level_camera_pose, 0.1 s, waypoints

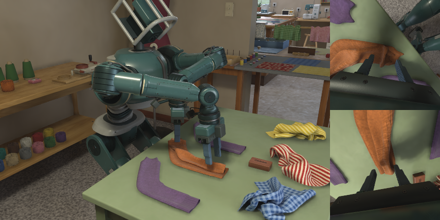R 148 505 906, 12 99 -7, 60 -2 80, 50. L 38 517 1101, -1 100 1, 1 -1 100, 59. Base. Camera 1362, -1 35 94, 100 2 0
R537626476512599493560498580050 L510629525499600501501499600059 B500500500

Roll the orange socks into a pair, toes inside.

R536624475512599493560498580050 L510629528499600501501499600056 B501501500
